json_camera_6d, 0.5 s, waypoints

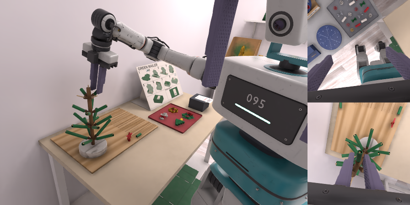R -228 -55 727, -26 81 53, 83 46 -30, 22. L 114 -6 215, -8 90 43, -42 -42 80, 128. Base. Camera 581, 8 -90 -43
{"right": {"position": [-0.228, -0.055, 0.727], "rotation": [0.490, -0.363, 0.793, 0.833, 0.464, -0.302], "gripper": 0.022}, "left": {"position": [0.114, -0.006, 0.215], "rotation": [-0.906, 0.119, -0.407, -0.417, -0.424, 0.804], "gripper": 0.128}, "base": [0.000, 0.000, 0.000]}

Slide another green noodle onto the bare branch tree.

{"right": {"position": [-0.189, -0.069, 0.728], "rotation": [0.480, -0.266, 0.836, 0.826, 0.458, -0.328], "gripper": 0.022}, "left": {"position": [0.114, -0.006, 0.215], "rotation": [-0.906, 0.119, -0.407, -0.417, -0.424, 0.804], "gripper": 0.128}, "base": [0.000, 0.000, 0.000]}
